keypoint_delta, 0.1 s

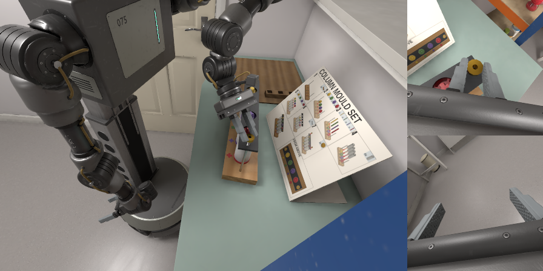R -417 900 352, -90 37 -25, -10 39 92, 110. L 139 414 379, 43 64 -64, -83 0 -55, 25. Base. Camera 1487, 2 74 67, 100 -2 0

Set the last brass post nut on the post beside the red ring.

R500500500 L500505500507499503495499495 B500500500
